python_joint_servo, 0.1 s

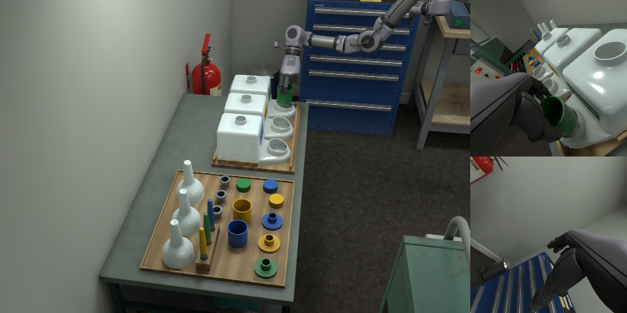R joints -47 32 135 137 30 -135, 309 -300 235, 56 -32 -77, 83 26 49, 96, tips 15 -12 123, 26 105 124, 5 106 125, -16 106 122, -40 102 103. L joints 22 15 61 -21 -95 108, 460 510 158, 1 0 -100, 41 -91 0, 59, tips 15 -10 124, 24 -84 126, 5 -84 125, -12 -42 56, -28 -39 51. Torso joints 695. Base. Camera -500 2029 1234, 49 -60 -63, -78 -63 -1
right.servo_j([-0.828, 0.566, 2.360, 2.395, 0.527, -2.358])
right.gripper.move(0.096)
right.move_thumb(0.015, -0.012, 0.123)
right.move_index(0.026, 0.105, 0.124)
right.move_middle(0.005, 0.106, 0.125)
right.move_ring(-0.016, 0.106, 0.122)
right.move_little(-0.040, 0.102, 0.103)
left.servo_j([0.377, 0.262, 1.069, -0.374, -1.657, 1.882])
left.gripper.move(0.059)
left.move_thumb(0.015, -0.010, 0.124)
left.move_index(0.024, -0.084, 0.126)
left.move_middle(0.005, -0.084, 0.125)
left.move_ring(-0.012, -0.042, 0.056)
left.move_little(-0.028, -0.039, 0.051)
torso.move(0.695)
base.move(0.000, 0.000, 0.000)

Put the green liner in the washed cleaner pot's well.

left.servo_j([0.386, 0.253, 1.002, -0.380, -1.602, 1.907])
left.gripper.move(0.044)
left.move_thumb(0.016, -0.023, 0.123)
left.move_index(0.024, -0.078, 0.125)
left.move_middle(0.005, -0.077, 0.124)
left.move_ring(-0.012, -0.042, 0.057)
left.move_little(-0.027, -0.039, 0.052)
